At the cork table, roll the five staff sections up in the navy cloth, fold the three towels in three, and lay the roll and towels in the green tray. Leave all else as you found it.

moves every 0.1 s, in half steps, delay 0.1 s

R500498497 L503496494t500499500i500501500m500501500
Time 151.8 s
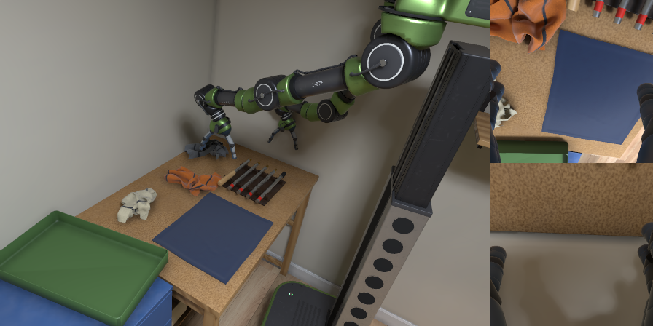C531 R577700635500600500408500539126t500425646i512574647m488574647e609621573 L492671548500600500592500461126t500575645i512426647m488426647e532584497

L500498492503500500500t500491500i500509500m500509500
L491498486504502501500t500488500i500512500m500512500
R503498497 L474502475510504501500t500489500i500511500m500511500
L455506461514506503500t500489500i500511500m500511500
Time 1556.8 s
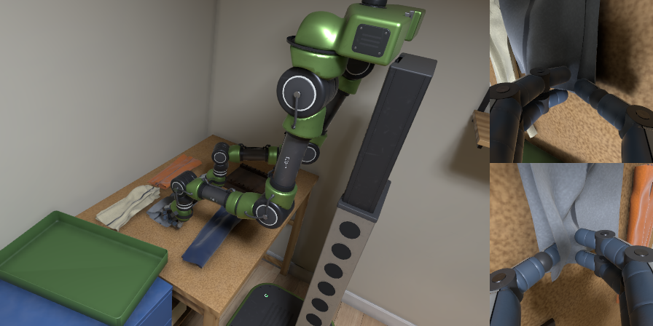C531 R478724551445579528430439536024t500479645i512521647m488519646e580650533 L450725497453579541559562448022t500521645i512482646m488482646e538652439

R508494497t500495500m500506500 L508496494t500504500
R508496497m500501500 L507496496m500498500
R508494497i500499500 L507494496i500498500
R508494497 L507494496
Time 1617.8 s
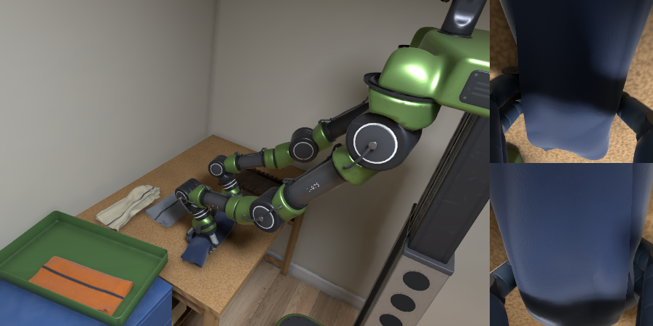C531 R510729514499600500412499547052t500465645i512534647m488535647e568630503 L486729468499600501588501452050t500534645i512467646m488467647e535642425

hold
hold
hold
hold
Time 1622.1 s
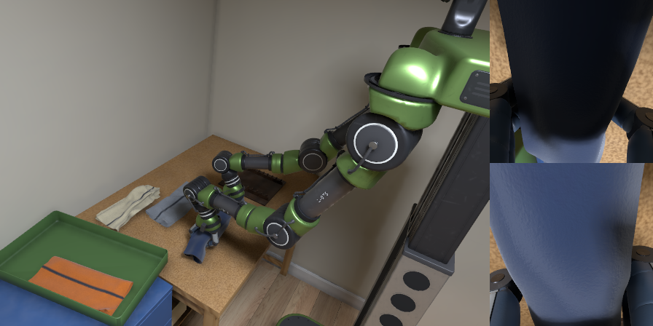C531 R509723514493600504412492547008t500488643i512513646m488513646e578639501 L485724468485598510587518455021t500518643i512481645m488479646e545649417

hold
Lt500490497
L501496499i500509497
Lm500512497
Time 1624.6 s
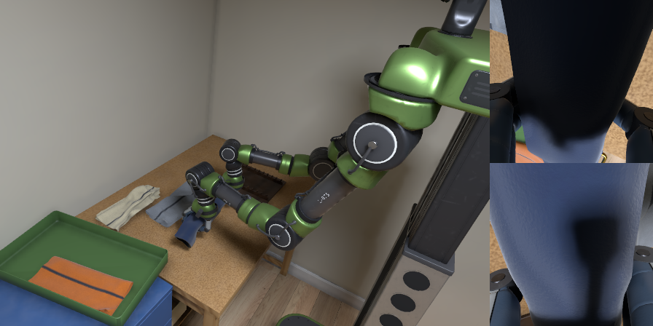C531 R499710521467593517418463543007t500489643i512513646m488513646e588645498 L475710475467593517582537457020t500518644i512482646m488479647e546650417

R470470519503500506500 L470470519503500506500t500489496
R469468520503500506500 L469470520503500506500
R468468521503500506500 L468468521503500506500
R468466521503500506500 L468466521503500506500
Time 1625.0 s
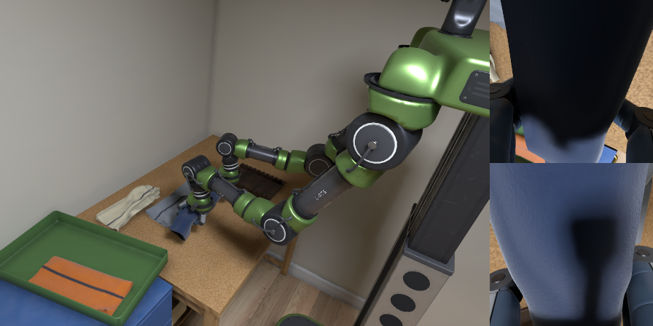C531 R493704525464591519419460542007t500489643i512513646m488513646e583642500 L469704479464591519581541458020t500518643i512482646m488479647e542647420

R468468521503500506500 L468468521503500506500
R470470519503500506500 L470470519
R477478514 L477478514
R486484509 L486484509501500501500
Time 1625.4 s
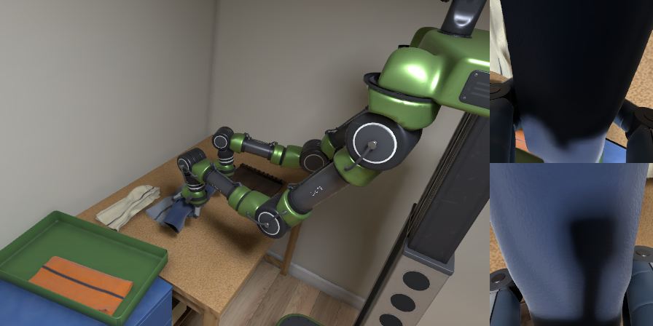C531 R488700528462590520420457542007t500489643i512513646m488513646e579639502 L463700482462590520580543458020t500518643i512482646m488479647e538644423

hold
L499492501
R503496500
hold
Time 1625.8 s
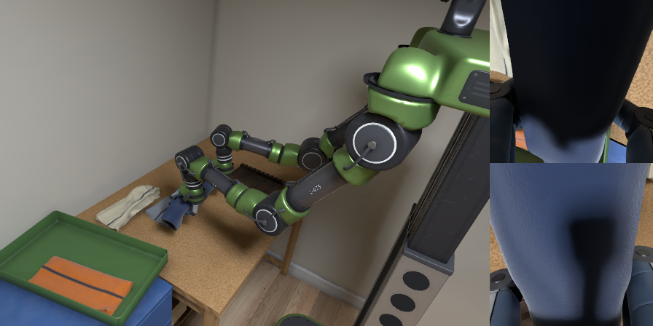C531 R486699529461590520420456542007t500489643i512513646m488513646e578638502 L462699483462590520580544458020t500518643i512482646m488479647e537644424

hold
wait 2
B500500501
B501499503
B502498505
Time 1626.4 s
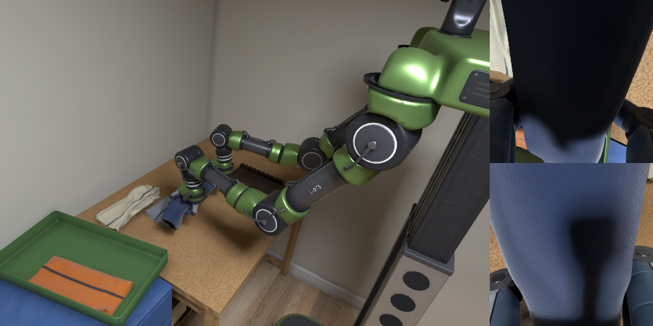C531 R486699529461590520420456542007t500489643i512513646m488513646e578638502 L462699483461590520580544458020t500518643i512482646m488479647e537644424

B502497508
B502497510
B503497511
B504496513
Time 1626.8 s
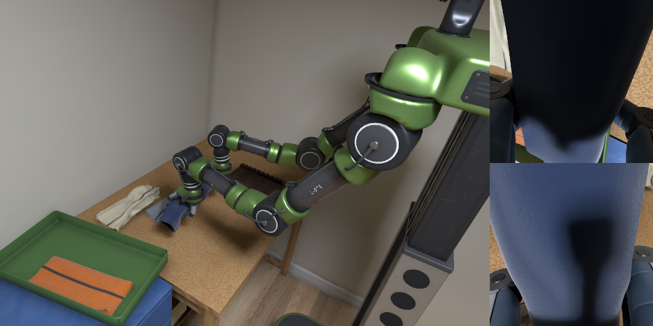C531 R483699526461590519419456539007t500489643i512513646m488513646e575638503 L460699480461590519581544461020t500518643i512482646m488479647e537644423

B504495515
B504495516
B505495516
B505495517
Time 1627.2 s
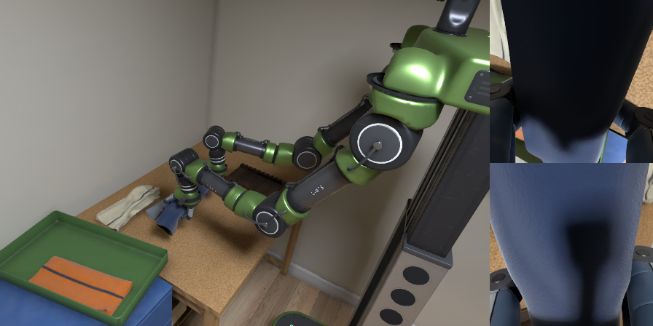C531 R478699523460590517417456536007t500489643i512513646m488513646e572638503 L458699475460590517583544464020t500518643i512482646m488479646e537644422

B505494518
B505494518
B505495517
Rm500491497 B504495516
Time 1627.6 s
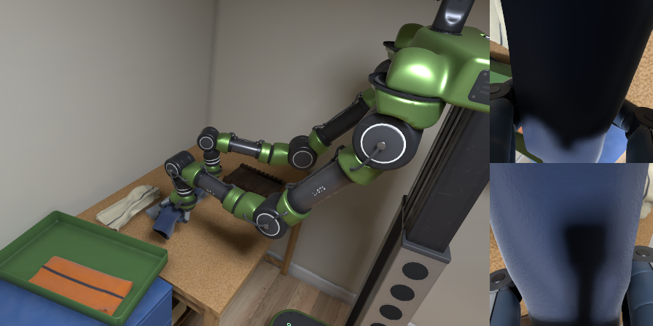C531 R473699518459590515416456531006t500489643i512513646m488513646e567638504 L455699470459590515584544469020t500518643i512482646m488479646e537644421

B504495515
B504495515
B504496513
B503497511
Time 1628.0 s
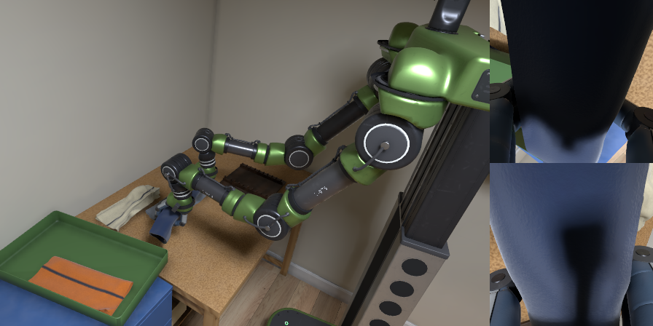C531 R469699514458590513414456527006t500489643i512513646m488512646e564638504 L453699465459590514586544472020t500518643i512482646m488479646e537644420

B503497509
B502497508
B501498506
hold
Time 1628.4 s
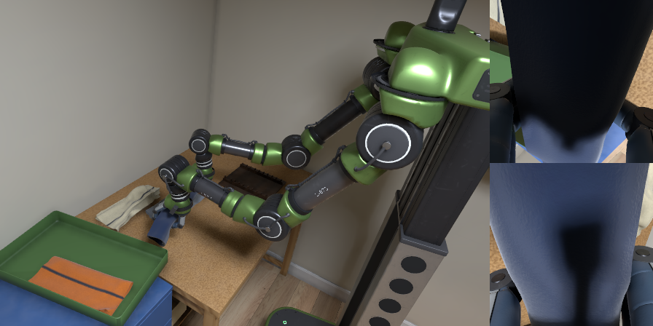C531 R467699512458590512414456526006t500489643i512512646m488512646e562638504 L452699463458590513586544474020t500518643i512482646m488479646e537644420

B501500501
B501500502
B501499504
B501498506
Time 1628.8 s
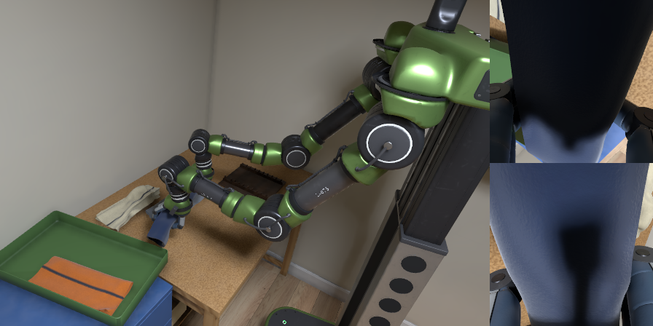C531 R466699511458590512414456525006t500489643i512512646m488512646e561638504 L452699462458590512586544475020t500518643i512482646m488479646e537644419

B502497508
B503496510
B504496512
L503498500 B504496514
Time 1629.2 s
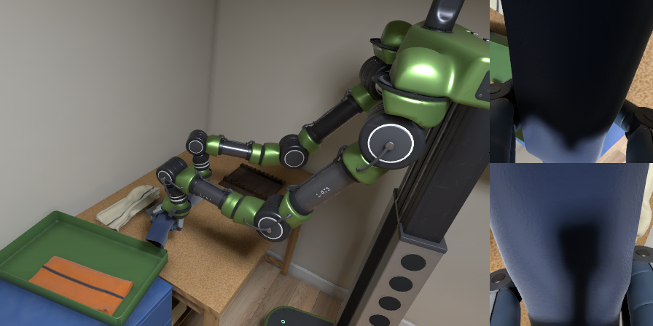C531 R464699509458590511413456523006t500489643i512512646m488512646e560638504 L451699459458590511587544477020t500518643i512482646m488480646e537644419

B504495516
B504495517
B505495517
B505495517
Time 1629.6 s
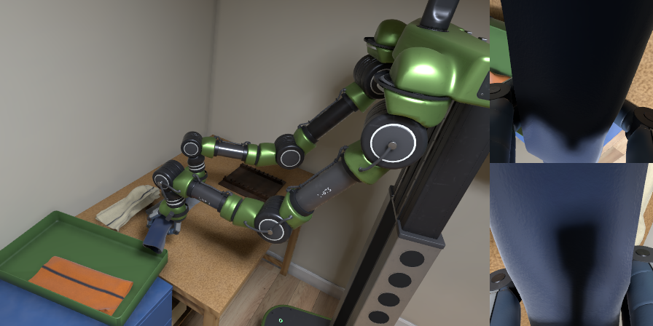C531 R460699504457590509412456519006t500489643i512512646m488512646e556638504 L449699454457590509588544481020t500518643i512482646m488480646e537644418

B505494517
B505494517
Ri500490496 B505495517
B504495516
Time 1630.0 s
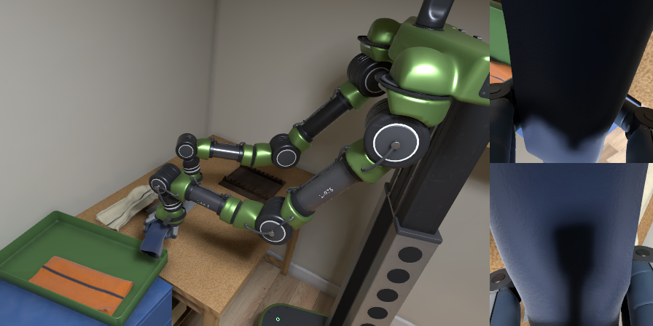C531 R456699499457590507411456514006t500489643i512512646m488512646e552638503 L448699448457590507589544486020t500518643i512482646m488480646e537644417

B504496514
Rt500510496 B503496513
B503497511
B503497510
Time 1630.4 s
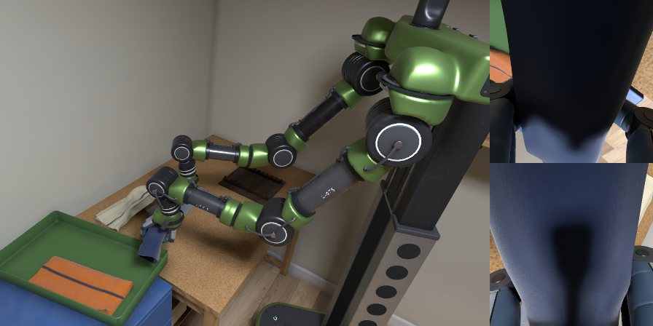C531 R453699495457590505411456510006t500489643i512512646m488512646e548638503 L447699443457590505589544489019t500518643i512483646m488480646e538644415

B502497507
B501498505
hold
B501500501
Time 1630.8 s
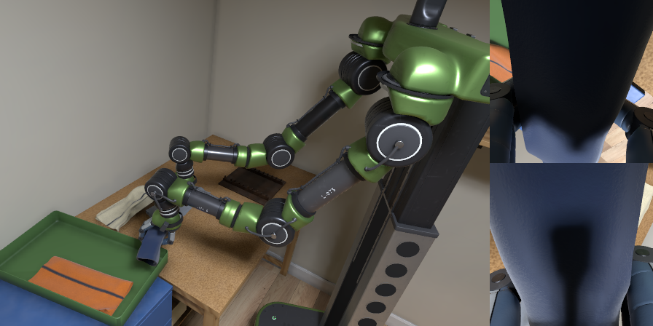C531 R451699493457590504410456509006t500489643i512512646m488512646e546638503 L446699441457590504590544491019t500518643i512483646m488480646e538644415

hold
B500500502
hold
B501499503
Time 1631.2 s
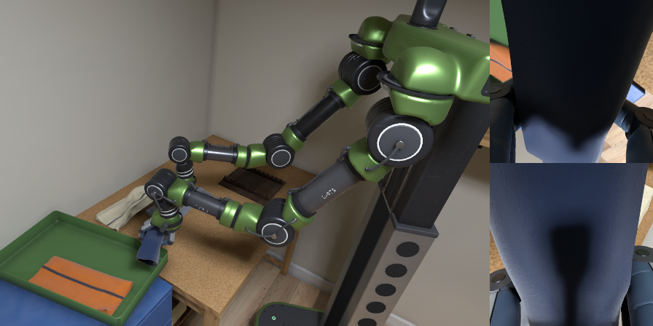C531 R451699492457590504410456508006t500489643i512512646m488512646e546638502 L446699441457590504590544492019t500518643i512483646m488480646e538644415

B501498503
B501498504
B501499504
B502499505
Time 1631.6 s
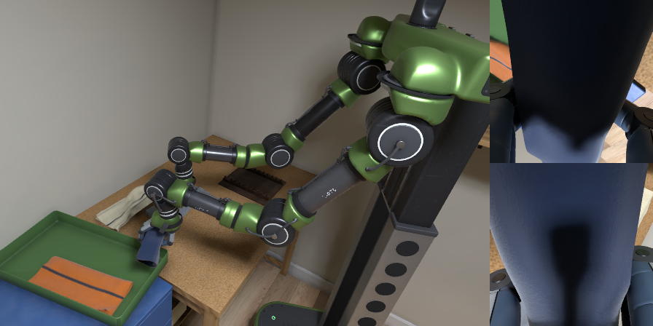C531 R450699491457590504410456508006t500489643i512512646m488512646e545638502 L446699440457590504590544492019t500518643i512483646m488480646e538644415

B502498506
B502498506
B501498506
B502498507
